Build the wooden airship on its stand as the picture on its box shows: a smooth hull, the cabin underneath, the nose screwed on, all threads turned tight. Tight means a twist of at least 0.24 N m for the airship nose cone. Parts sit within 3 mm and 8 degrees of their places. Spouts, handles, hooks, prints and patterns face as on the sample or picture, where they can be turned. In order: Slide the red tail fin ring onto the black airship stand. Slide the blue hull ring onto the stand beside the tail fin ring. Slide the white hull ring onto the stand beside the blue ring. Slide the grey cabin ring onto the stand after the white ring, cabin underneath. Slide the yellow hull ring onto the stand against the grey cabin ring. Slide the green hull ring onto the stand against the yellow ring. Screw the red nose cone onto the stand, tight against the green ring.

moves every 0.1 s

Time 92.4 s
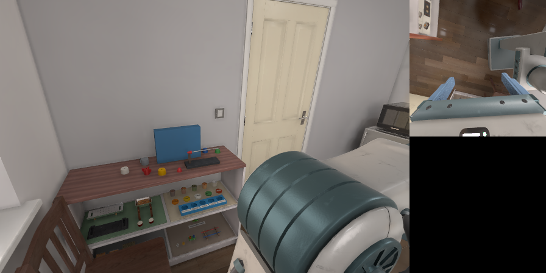C521 R609601313500600500426500433110e527532282 E458521

hold
E505501
E517504
E535508
E557513
E579518
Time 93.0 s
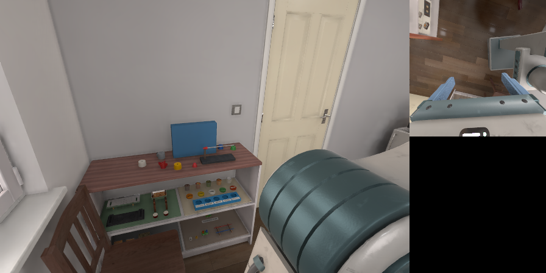C522 R618601300500600500418500442110e534532279 E465522

E601523
E620527
E638531
E654535
E667538
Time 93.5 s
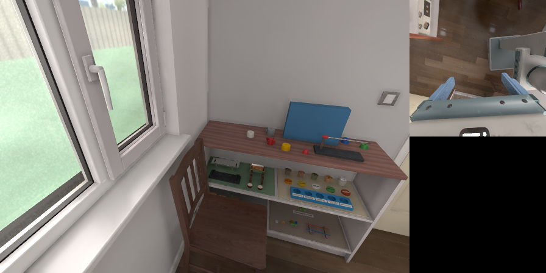C531 R640597218500600500400500503110e559528252 E501531

E678541
E685542
E690543
E691544
E689543
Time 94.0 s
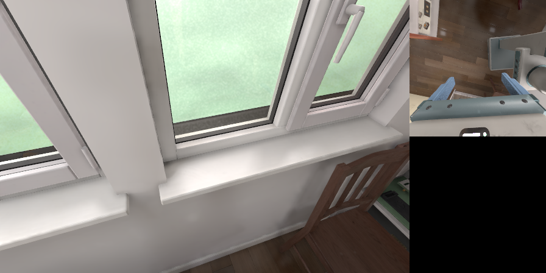C543 R572592112500600500447500585110e556523197 E558543

E684542
E676540
E665538
E652535
E636531
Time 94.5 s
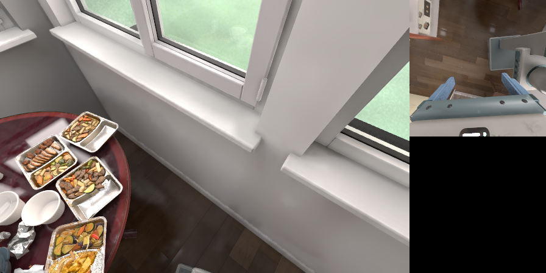C556 R451588108500600500537500593110e510519172 E611556

E618527
E597522
E575517
E552512
E530507
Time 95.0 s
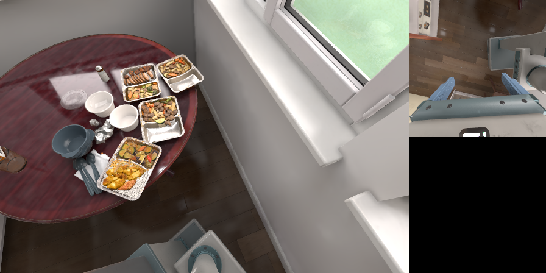C562 R400586149500600500576500565110e482517178 E639562

hold
hold
hold
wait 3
E498499
E487498
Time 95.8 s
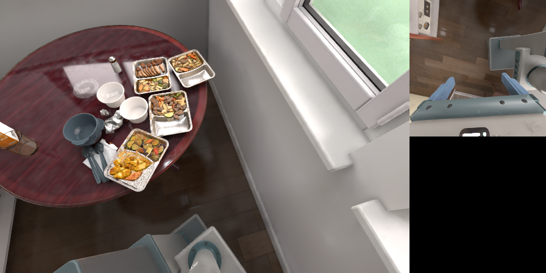C563 R394586157500600500580500560110e478517180 E643563

E467495
E441492
E414488
E388485
E366482
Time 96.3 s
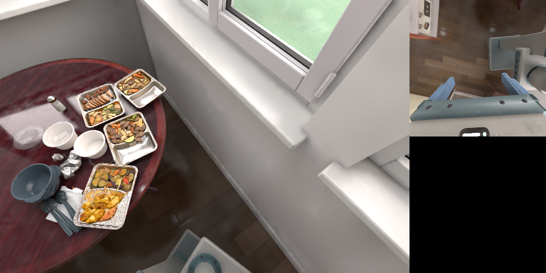C560 R431587120500600500552500586110e500518173 E621560

E347479
E334477
E325476
E322476
E325476
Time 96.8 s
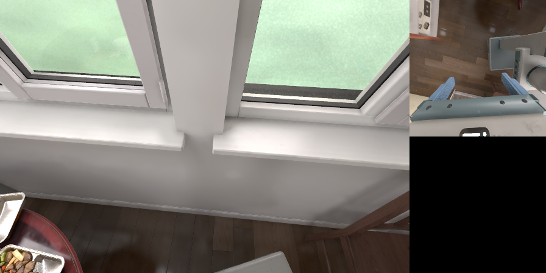C553 R535589099500600500474500597110e545520186 E575554

E333477
E346479
E365482
E387485
E413488
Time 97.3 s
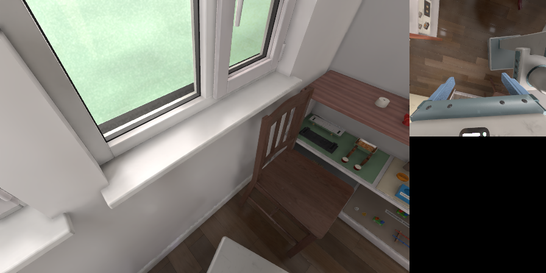C547 R624591165500600500410500544110e565522229 E526547

E442492
hold
hold
hold
hold
hold
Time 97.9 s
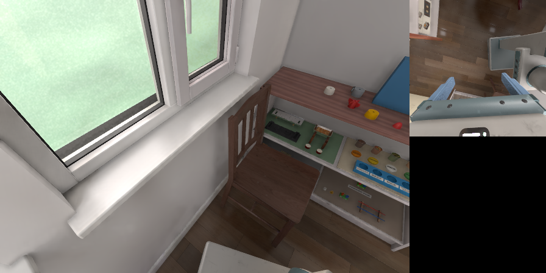C546 R632591184500600500405500530110e564522238 E517546

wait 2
B500500499
B501500494
B501500486
B502500477
B503500469
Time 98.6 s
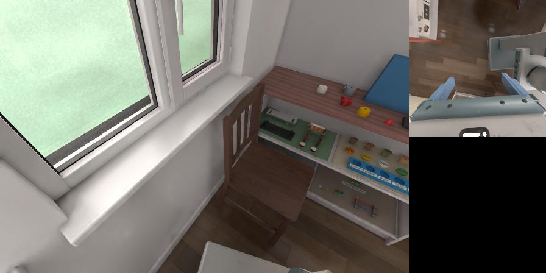C546 R632591184500600500405500530110e564522238 E517546

B503500462
R500500500 B504500455
B504500449
B505500443
B506500438
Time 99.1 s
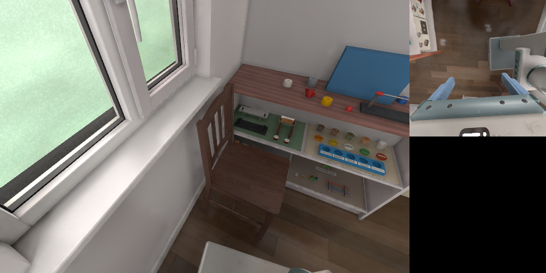C546 R632592184500600500405500530110e564522238 E517546

R499500499 B507500432
B507500427
B506499423
B507499420
B507499417
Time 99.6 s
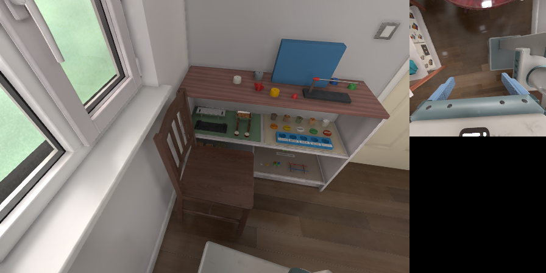C546 R632592184500600500405500530110e564522238 E517546

B508499415
B508499413
B508499413
B508499413
B507499415
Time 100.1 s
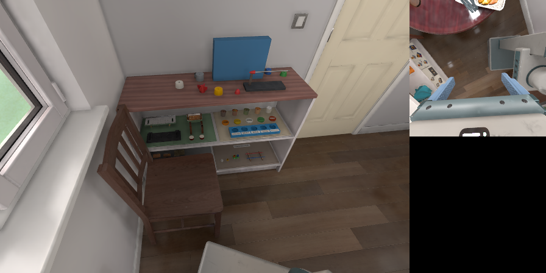C546 R632592184500600500405500530110e564522238 E517546

B507499416
B507499419
B507499421
B507499426
B506499430
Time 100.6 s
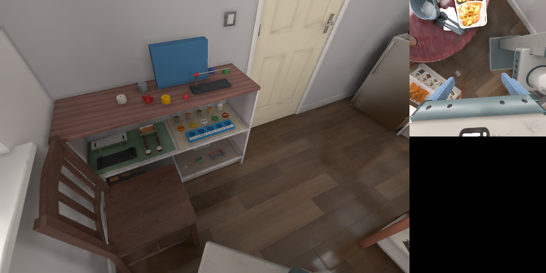C546 R632592184500600500405500530110e564522238 E517546

B506499435
B505499440
B505499447
B504499454
B504500460
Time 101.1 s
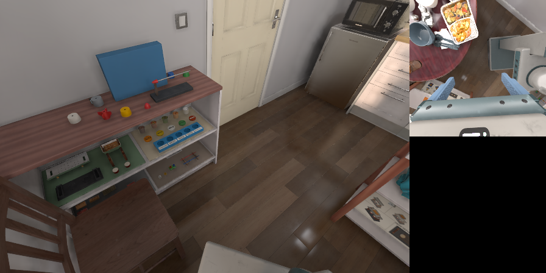C546 R632592184500600500405500530110e564522238 E517546

R501500501 B503500467
B502500474
B501500482
B501500489
hold
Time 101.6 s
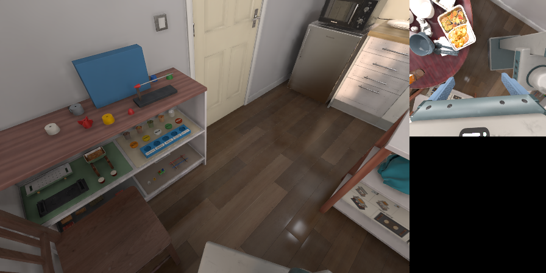C546 R632592184500600500405500530110e564522238 E517546

B504500502
B510500508
B518500513
B525500518
B531500522
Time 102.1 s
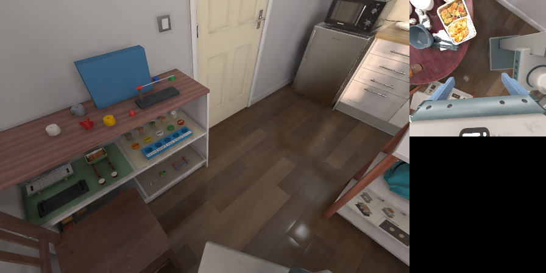C546 R632592184500600500405500530110e564522237 E517546

R500499502 B536501526
B541501530
B547501533
B552502535
B557502538
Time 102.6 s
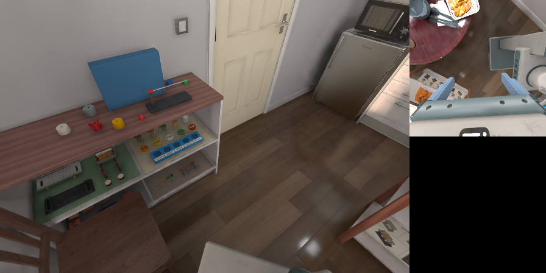C546 R632591184500600500405500530110e563522235 E517546

B561503540
R500500500 B564503541
B567503544
B570503543
R500500501 B573504545
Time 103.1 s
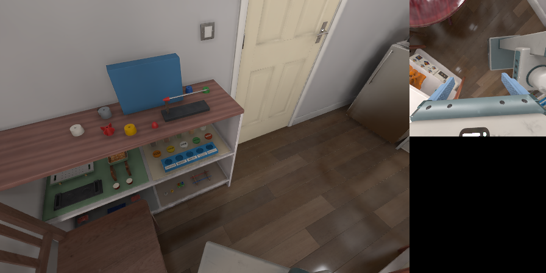C546 R632591184500600500405500530110e563522234 E517546

B574504547
B575504546
B575504545
B575504545
B574504545
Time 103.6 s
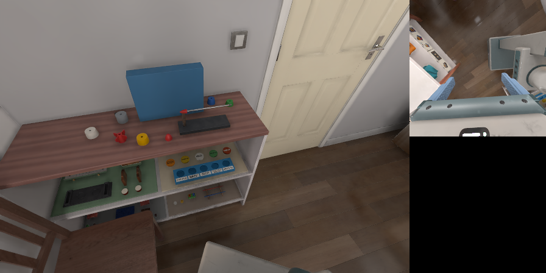C546 R632592184500600500405500530110e563522234 E517546

B573503543
B571503542
B569503542
B566503541
B562503538
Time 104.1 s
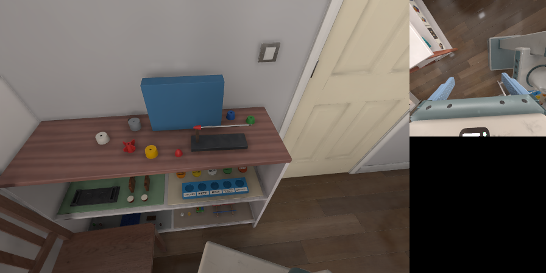C546 R632592184500600500405500530110e563522235 E517546

B558502535
B554502532
B549502529
B544502527
B538502523
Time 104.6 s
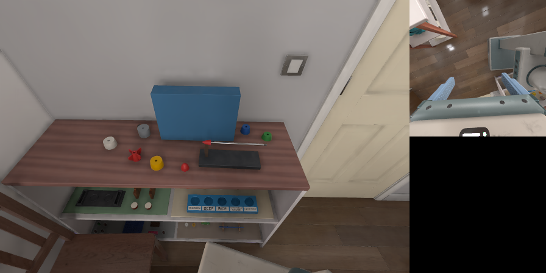C546 R632591184500600500405500530110e563522236 E517546

B532501518
R499500498 B526501514
R499500498 B520501510
B514501508
B508501504
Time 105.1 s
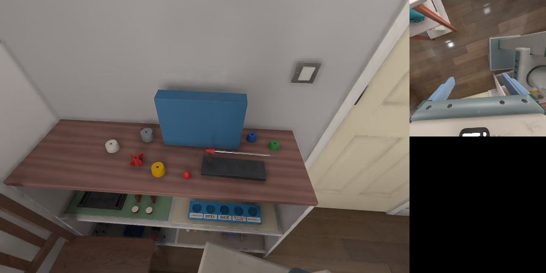C546 R632591184500600500405500530110e564522238 E517546

hold
hold
hold
hold
hold
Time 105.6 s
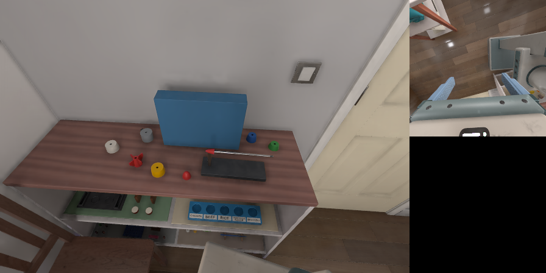C546 R632591184500600500405500530110e564522238 E517546

B500500500
hold
Re503500504
hold
hold
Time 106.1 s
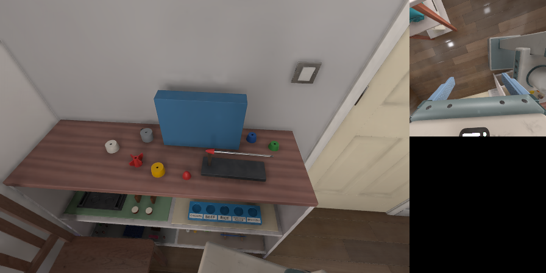C546 R632591184500600500405500530110e565522239 E517546

Re504500504
hold
hold
Re504500505
hold
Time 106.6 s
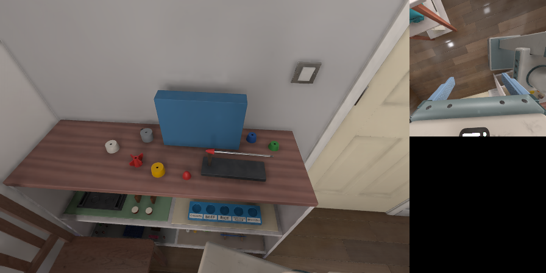C546 R632592184500600500405500530110e567522241 E517546

Re505500506
hold
Re505501506
hold
Re506501507
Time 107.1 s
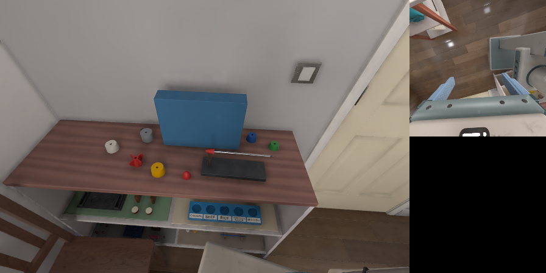C546 R632592184500600500405500530110e569523243 E517546

hold
Re507501508
R500499500e509501510
Re510502511
R499500501499500500500e506501509
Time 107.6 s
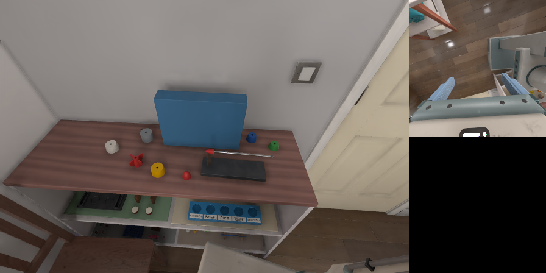C546 R632591184500600500405500530110e573523248 E517546

R494502505e491498503
R488504513e472494495
R478508524500499502500
R472511533499498503500
R472514541499497505500e436501469
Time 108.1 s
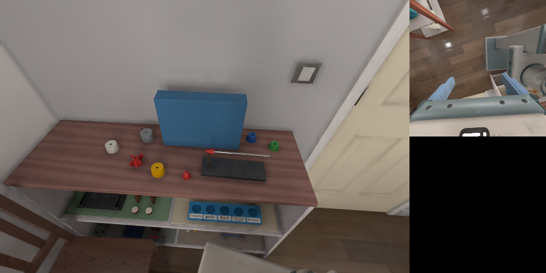C546 R622596195497600499404498528110e553521242 E517546

R474515545499496507500e455505480
R479515550498495509500e473504490
R481514551498493510500
R483514551498493510500
R485514551498493509500
